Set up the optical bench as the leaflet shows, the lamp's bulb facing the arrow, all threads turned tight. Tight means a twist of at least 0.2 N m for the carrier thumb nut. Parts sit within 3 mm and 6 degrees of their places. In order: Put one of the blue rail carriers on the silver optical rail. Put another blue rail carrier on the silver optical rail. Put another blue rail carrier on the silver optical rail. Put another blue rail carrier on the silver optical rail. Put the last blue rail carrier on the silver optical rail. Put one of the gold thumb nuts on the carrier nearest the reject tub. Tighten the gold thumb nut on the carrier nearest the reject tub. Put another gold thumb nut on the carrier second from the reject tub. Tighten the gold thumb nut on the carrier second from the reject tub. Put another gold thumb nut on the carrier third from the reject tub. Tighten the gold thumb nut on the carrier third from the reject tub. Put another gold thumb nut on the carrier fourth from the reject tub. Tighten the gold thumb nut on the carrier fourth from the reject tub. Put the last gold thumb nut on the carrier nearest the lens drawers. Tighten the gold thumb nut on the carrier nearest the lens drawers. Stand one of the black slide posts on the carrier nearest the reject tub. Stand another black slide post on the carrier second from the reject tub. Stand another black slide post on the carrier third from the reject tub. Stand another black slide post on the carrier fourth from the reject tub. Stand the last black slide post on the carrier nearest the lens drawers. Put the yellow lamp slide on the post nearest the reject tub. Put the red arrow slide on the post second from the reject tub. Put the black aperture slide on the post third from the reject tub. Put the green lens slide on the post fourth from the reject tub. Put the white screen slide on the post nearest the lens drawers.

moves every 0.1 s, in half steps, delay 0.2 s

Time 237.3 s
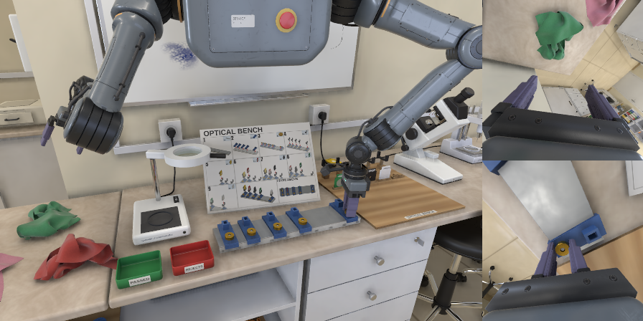C523 R584631450500600500513500599026e641506439 L351578471444582492435450443094e422539395

hold
R499500502500500500510
hold
hold
hold
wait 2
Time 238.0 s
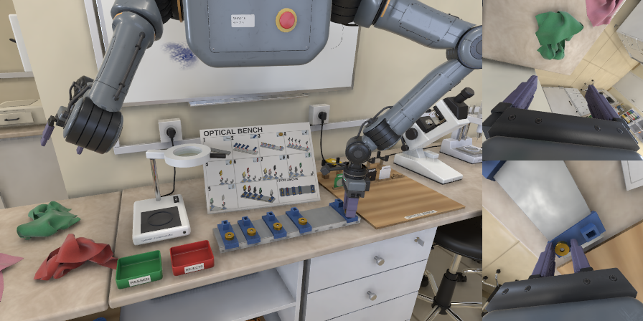C523 R584631451500600500514500599036e641506439 L351578471444582492435450443094e422539395

R502490501
R503470505500498500500
R516460523501486498500
R537462552502466494500
R555464578502452492500
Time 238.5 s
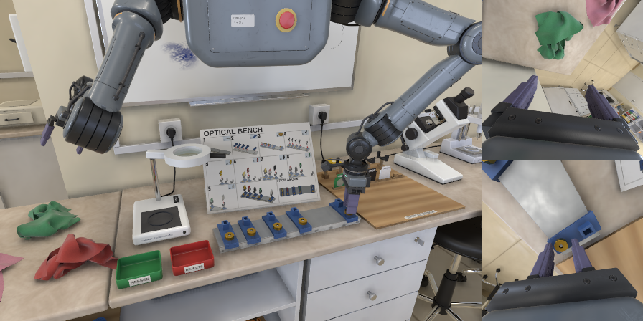C523 R585625453500600500509500600036e644502444 L351578471444582492435450443094e422539395

R564464591500446492500e526442622
R567466596500444492500e515438623
R570472599498442491500
R570482597496442493500
R570492599495444495500
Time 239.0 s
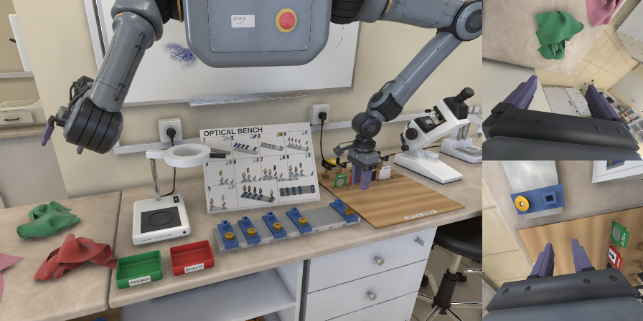C523 R603616477508600503459501591036e649486472 L351578471444582492435450443094e422539395

R570496599495446495496
R569498601495446495500
R569500601494446498500
R568500598494446500500
R568500598496446501500
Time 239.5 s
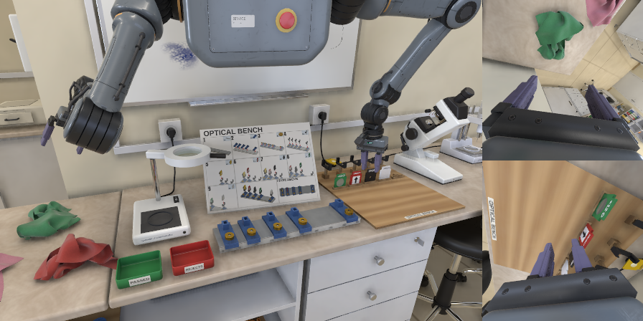C523 R623615504510599503418507557032e649480480 L351578471444582492435450443094e422539395

R567500600496446501500
R568500598493446502500
R567502596493446504500
R563502593495448505500
R558500589496450505500e468582533
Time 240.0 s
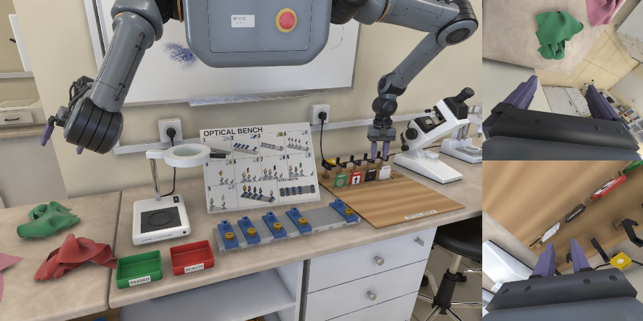C523 R642615531506600502401506509032e647496476 L351578471444582492435450443094e422539395

R552500581496454505500e460574547
R541502561496464505500e463550552
R528502541499476502500
R515500519500488500500
hold
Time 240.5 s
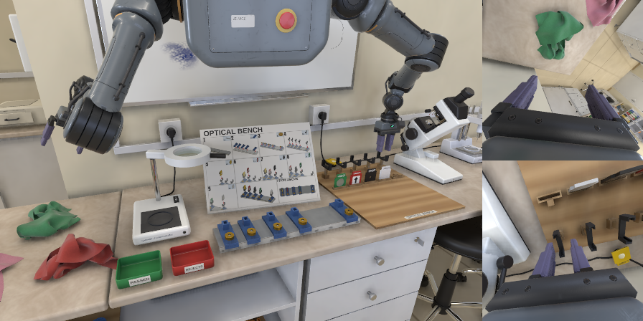C523 R655615550499600500404500472032e638512487 L351578471444582492435450443094e422539395

hold
hold
hold
R500516500
R500534500
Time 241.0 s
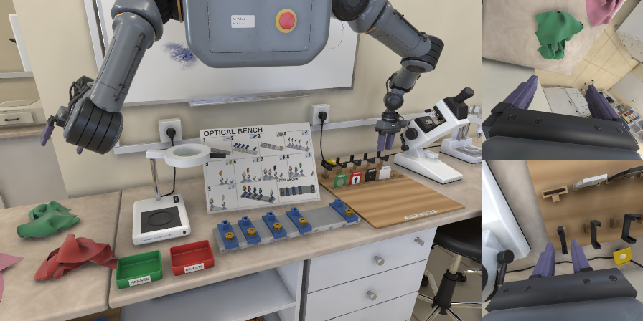C523 R655615551500600500405500470032e638512488 L351578471444582492435450443094e422539395

R498544499
R499544502
R502538501
R500528500
R500514500
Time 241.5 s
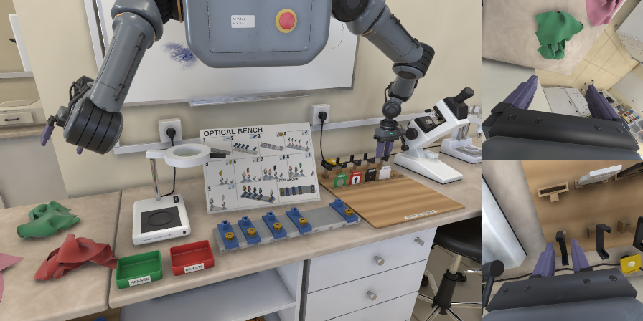C523 R655625551500600500405500470032e633518492 L351578471444582492435450443094e422539395

hold
hold
R500500500500500500468
hold
R500500500
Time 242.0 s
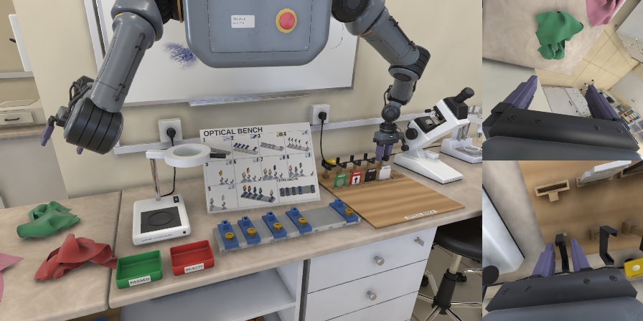C523 R655627551500600500405500470032e632519493 L351578471444582492435450443094e422539395

hold
hold
hold
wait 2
R500496500 L500496500
R500484500e500484500 L500484500e500484500
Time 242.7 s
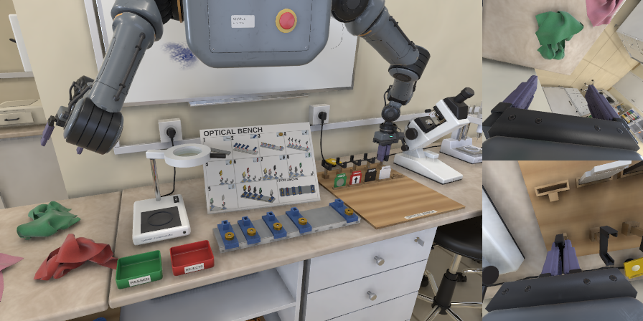C523 R655627551500600500405500470011e632519493 L351578471444582492435450443094e422539395

R502468501e499468502 L500470500e498466499
R502456501e502456499 L500458500e500458500
R500448500e506454493 L500450500e503462503
R501452498e503456497 L500452500e501460502
R500458500e500458500 L502456501e500458500
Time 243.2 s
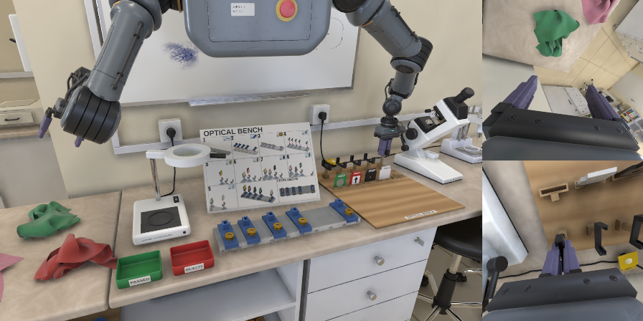C523 R655617551500600500405500470011e633510492 L351568471444582492435450443094e422531395

R498460499e500458500 L500458500e500458500
R500460500e500458500 L500460500e500458500
R500460500e500460500 L500462500e500458500
R498466499e495464503 L500468500e499458498
R498482499e492476506 L500482500e497464497
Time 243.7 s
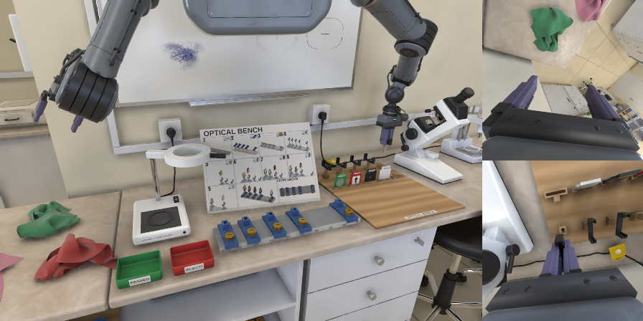C523 R655606551500600500405500470011e633498492 L351557471444582492435450443094e422520395

R500496500
hold
hold
hold
hold
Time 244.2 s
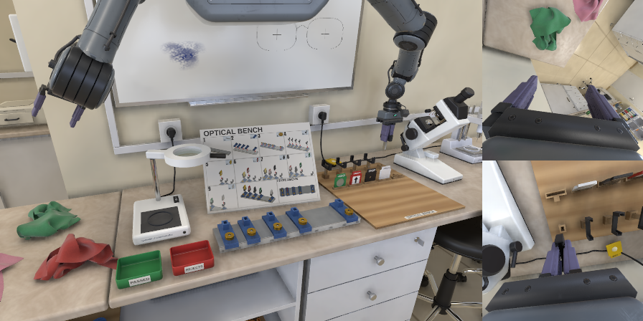C523 R655604551500600500405500470011e632495493 L351555471444582492435450443094e422515395

R480498482
R456498463
R432502439
R413502426500500500500
R405500417
R403500417
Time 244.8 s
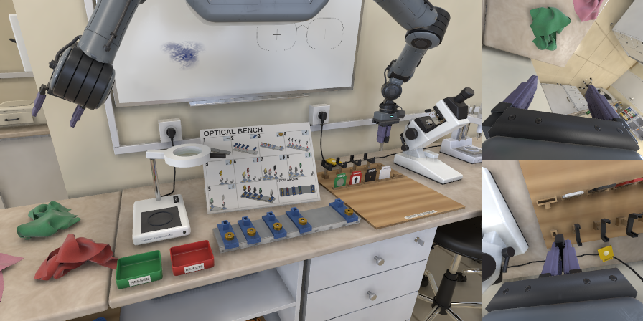C523 R644604541501600500405501470011e639492478 L351554471444582492435450443094e422515395

R402500418
R402500420
R402500418
R405500417
R405500417
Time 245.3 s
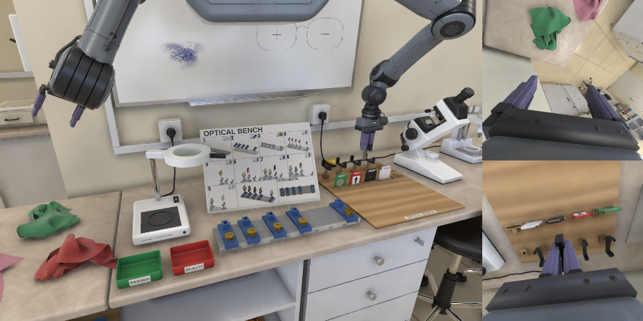C523 R617604519501600500404501470011e643486467 L351554471444582492435450443094e422515395

R404500419
R402500418
R402500418
R402502420
R399502424
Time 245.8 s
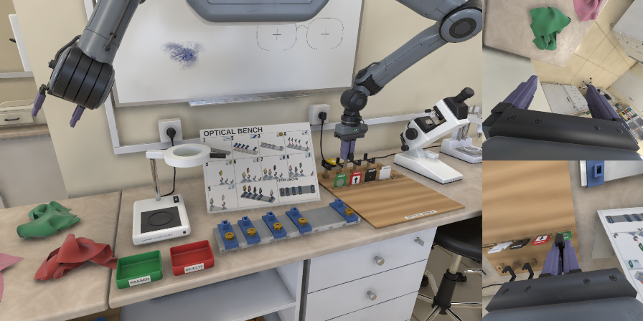C523 R590604496500600500404500470011e640491457 L351554471444582492435450443094e422515395

R397500429
R394500433500502500500e464546467
R392500434e461546483
R391498438e460550503
R394500441e458554525
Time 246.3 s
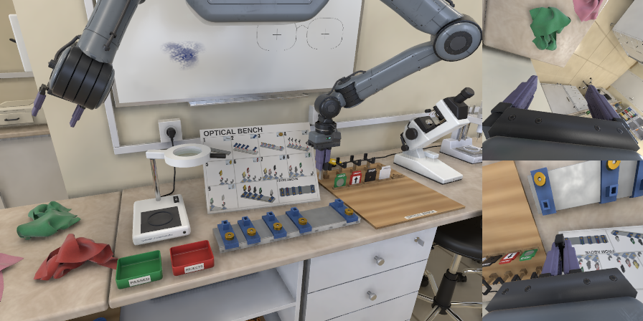C523 R561604476501600500404501471011e630504447 L351554471444582492435450443094e422515394

R397500444e449560548
R398500442
R399502438
R395506437
R392512434
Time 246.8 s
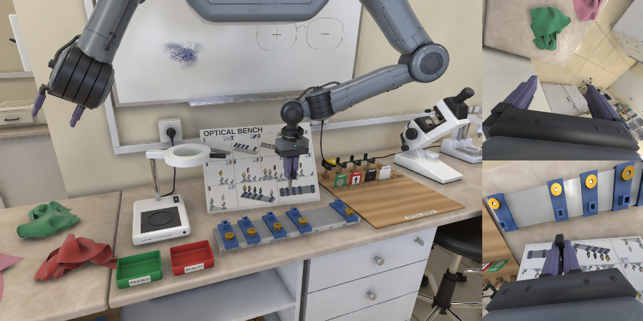C523 R531604461501600500404501471011e613521462 L351554471444582492435450443094e422515394

R390518434
R393522437
R395524437
R396526440
R416522451499502502500
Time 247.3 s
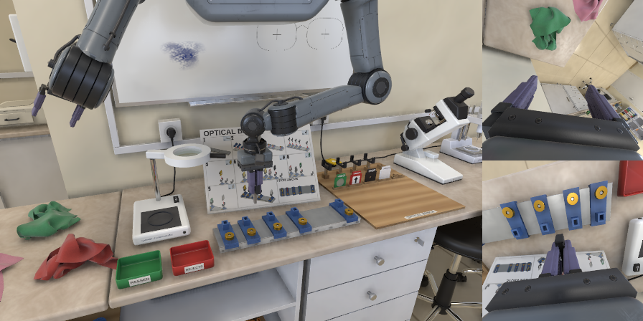C523 R501609444501600500404501471011e582534463 L351554471444582492435450443094e422515394

R441516467
R470508481
R490502493
hold
hold
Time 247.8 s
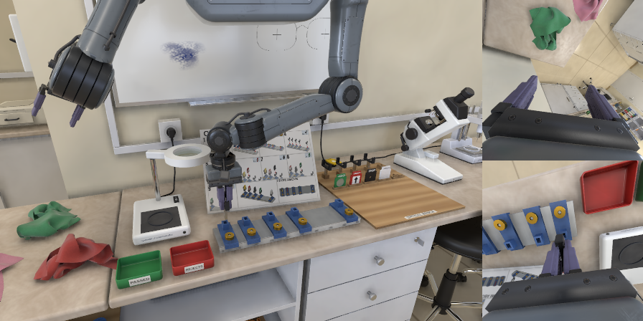C523 R484613434500600500404500472011e567536456 L351554471444582492435450443094e422515395

R500508500
R500516500
R500516500
R499514502
R498514501
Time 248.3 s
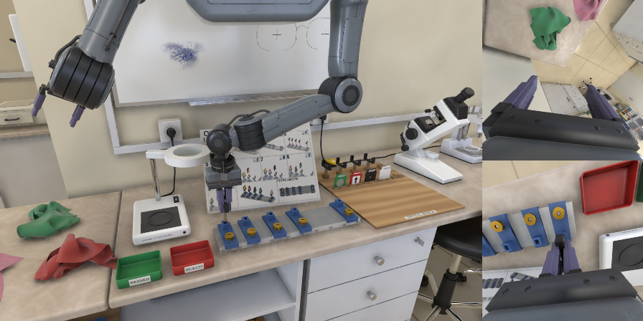C523 R484616434500600500404500472011e567536455 L351554471444582492435450443094e422515395

R498518499
R500522500
R500520500
R500512500
hold
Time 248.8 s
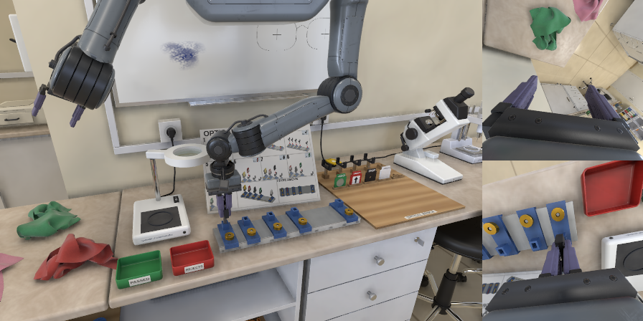C523 R484621434500600500404500472011e565535453 L351554471444582492435450443094e422515395

hold
R500504500500500500517
hold
hold
hold
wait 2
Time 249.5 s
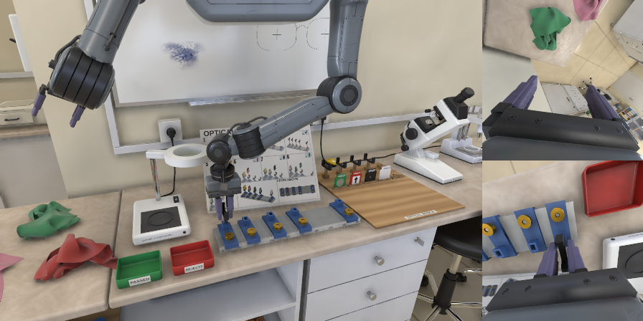C523 R484622434500600500404500472028e565535452 L351554471444582492435450443094e422515395

R500488500
R500466500
R501446502
R506432508502500501500
R531440521504500501500
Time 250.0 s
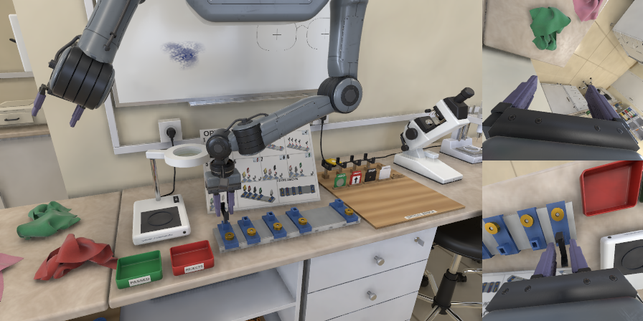C523 R484615435500600500404500472028e567536455 L351554471444582492435450443094e422515395

R575464544506500502500
R605486561506498500500
R614496567506498500500
R610500568506500502500
R612502569e614454536
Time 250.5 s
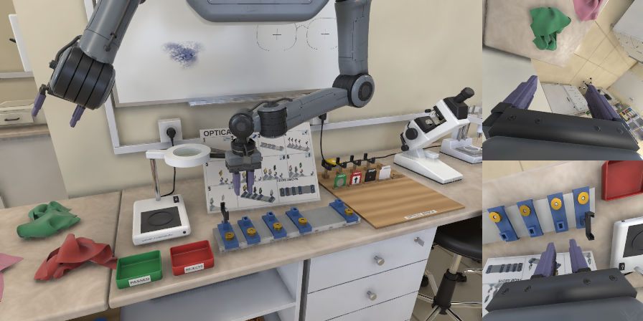C523 R504606446499600505404500471028e587533472 L351554471444582492435450443094e422515395

R614502567504500501500e617446520
R612500569506500502500e612438500
R610500566e609428483
R610502566504500501500
R612502567
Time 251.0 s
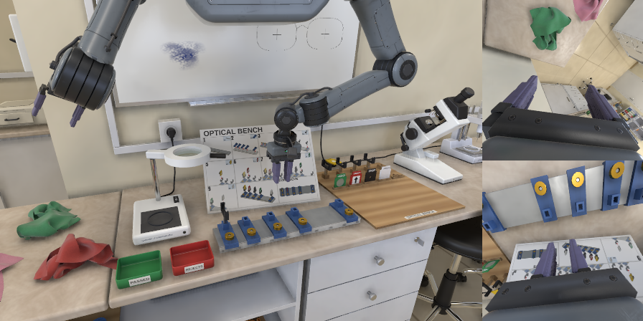C523 R535606465497600508404500471028e618517474 L351554471444582492435450443094e422515395

R610500566502500501500
R607500570
R605500575e549422526
R602500579500498500500e539426532
R599500582
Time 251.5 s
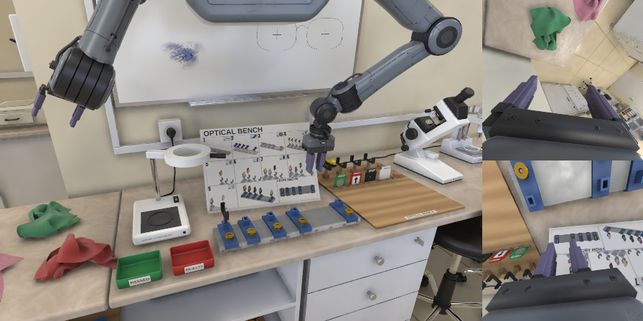C523 R566606483497599510404500471028e638494474 L351554471444582492435450443094e422516395

R597500583498500499500
R596500585496500499500
R596500587496500499500
R594500587496500499500
R595500585497500497500
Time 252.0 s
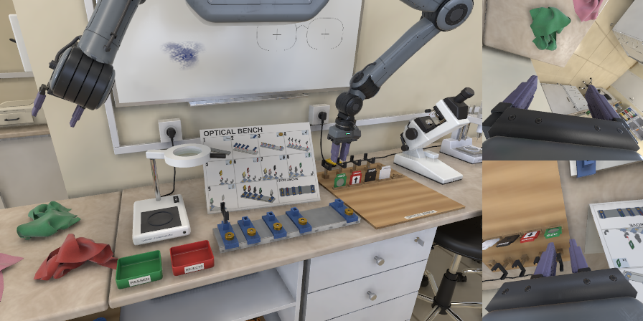C523 R593606506497600508405500470028e644479480 L351554471444582492435450443094e422515395

R595500585497500497500
R594502587494500498500
R596506587494498498500
R593516584494500498504
R588530579495500496500
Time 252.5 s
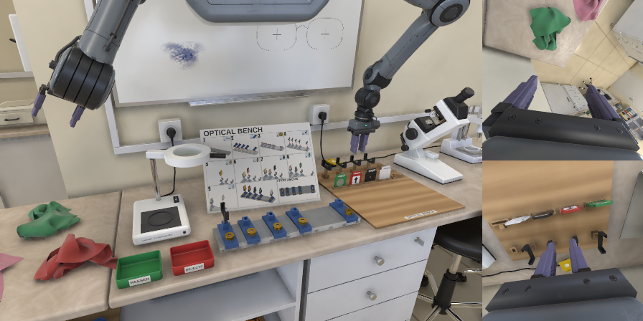C523 R620606530498600504405500470028e643479485 L351554471444582492435450443094e422515395

R573536566495500496500
R551534548
R530524527
R514510508
hold
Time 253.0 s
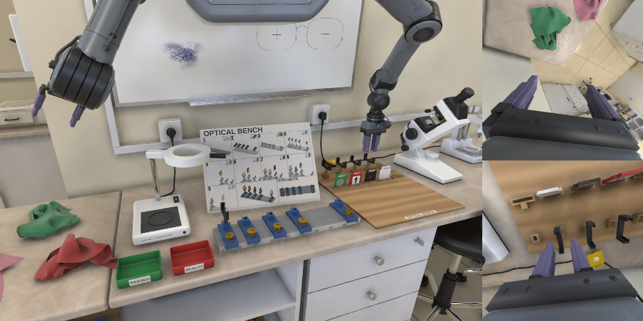C523 R637614545499600500405499470032e634491494 L351554471444582492435450443094e422515395

hold
hold
hold
hold
R500518500
R500536500498500499500
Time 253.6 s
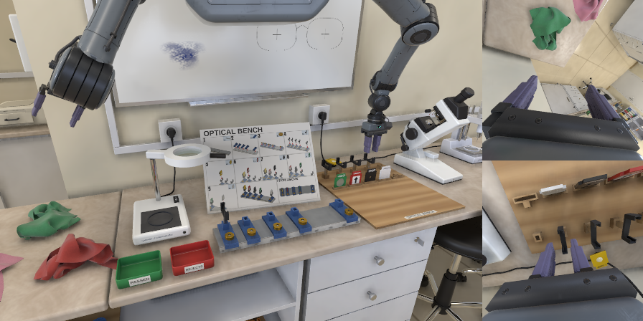C523 R638614545500600500405500470032e634491494 L351554471444582492435450443094e422515395

R496544499e469530520
R498544501
R501536502
R501528498
R501514498
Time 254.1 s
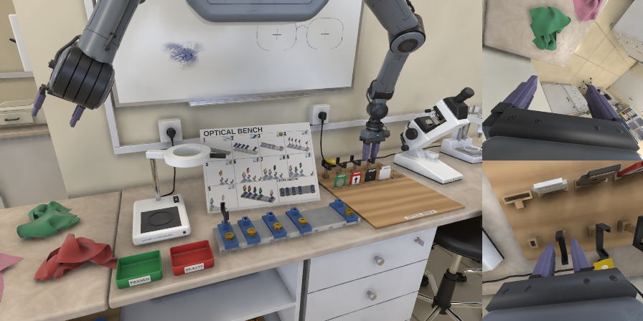C523 R638625546500600499405500470032e626499499 L351554471444582492435450443094e422515395

hold
hold
R500500500500500500468
hold
hold
hold
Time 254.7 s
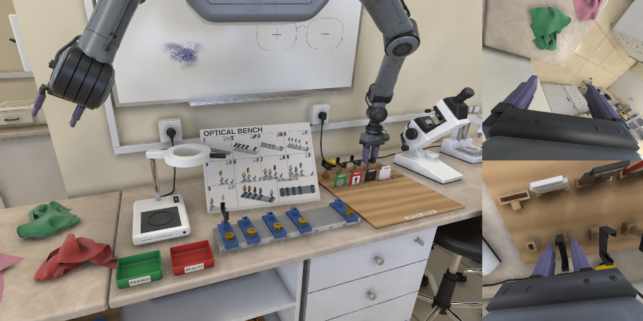C523 R638627545500600500405500470032e625500499 L351554471444582492435450443094e422515395

hold
hold
hold
hold
hold
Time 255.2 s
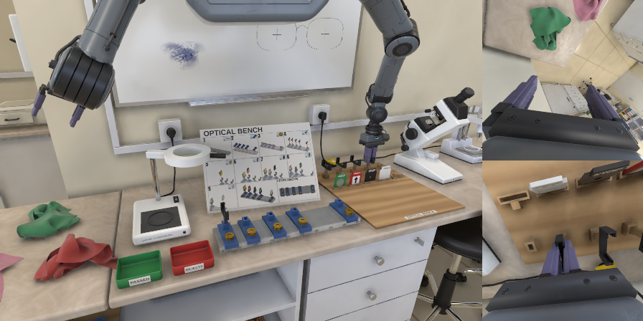C523 R638627545500600500405500470011e625500499 L351554471444582492435450443094e422515395

hold
R500478500
R499458498
R491450481
R478450461
R461450431
R449452409
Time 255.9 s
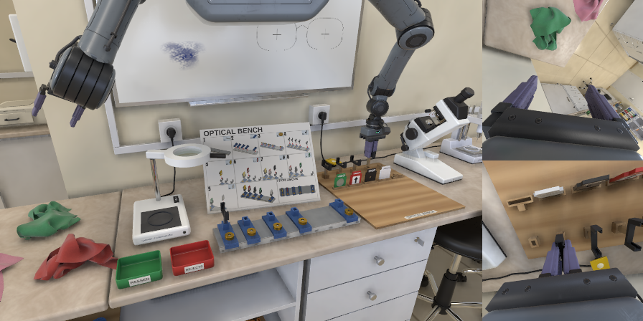C523 R635617541501600500405501470011e635491492 L351554471444582492435450443094e422515395

R441464398
R436476395
R430488393
R425496396
R413500409
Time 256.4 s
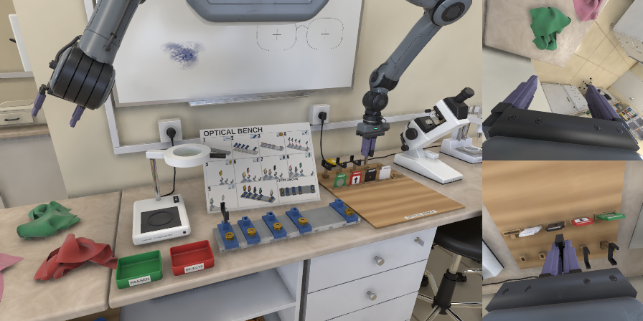C523 R619608514501600500405501470011e645476481 L351554471444582492435450443094e422515395

R402502420
R395502429e491532495
R392500432e484544498
R391500436e479554492
R390500434e475562487
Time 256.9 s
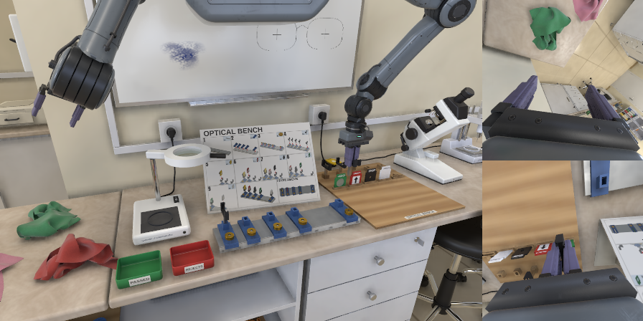C523 R592608492500600500405500470011e643482478 L351554471444582492435450443094e422515395

R390500434e469566485
R391500436e463570483
R391500436e456572479
R392500434e450574480
R390500434500502500500e441574481
